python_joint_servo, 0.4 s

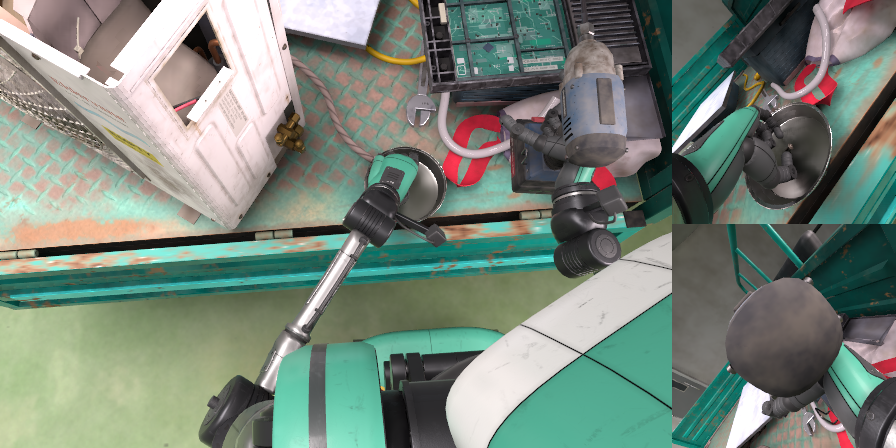R joints 0 34 -39 133 124 56 -21, 470 -95 953, 82 56 -7, 57 -82 -1, 66, tips 17 -7 123, 15 104 124, 6 44 76, -9 36 73, -21 34 72. L joints 7 26 -34 104 9 -42 16, 462 72 679, 17 -9 -98, -89 42 -19, 13, tips 17 -27 106, 17 -67 108, 6 -43 74, -10 -40 65, -22 -40 58. Torso joints 236. Camera 112 175 1632, 29 3 -96, -7 -100 -5
right.servo_j([0.006, 0.587, -0.681, 2.326, 2.169, 0.986, -0.368])
right.gripper.move(0.066)
right.move_thumb(0.017, -0.007, 0.123)
right.move_index(0.015, 0.104, 0.124)
right.move_middle(0.006, 0.044, 0.076)
right.move_ring(-0.009, 0.036, 0.073)
right.move_little(-0.021, 0.034, 0.072)
left.servo_j([0.130, 0.451, -0.592, 1.820, 0.163, -0.733, 0.285])
left.gripper.move(0.013)
left.move_thumb(0.017, -0.027, 0.106)
left.move_index(0.017, -0.067, 0.108)
left.move_middle(0.006, -0.043, 0.074)
left.move_ring(-0.010, -0.040, 0.065)
left.move_little(-0.022, -0.040, 0.058)
torso.move(0.236)

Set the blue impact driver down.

right.servo_j([0.122, 0.687, -0.787, 2.343, 2.229, 1.102, -0.333])
right.gripper.move(0.067)
right.move_thumb(0.016, -0.008, 0.123)
right.move_index(0.015, 0.106, 0.124)
right.move_middle(0.006, 0.047, 0.064)
right.move_ring(-0.010, 0.040, 0.056)
right.move_little(-0.021, 0.038, 0.050)
left.servo_j([0.127, 0.464, -0.584, 1.866, 0.172, -0.769, 0.288])
left.move_ring(-0.010, -0.040, 0.066)
left.move_little(-0.022, -0.040, 0.059)
torso.move(0.237)
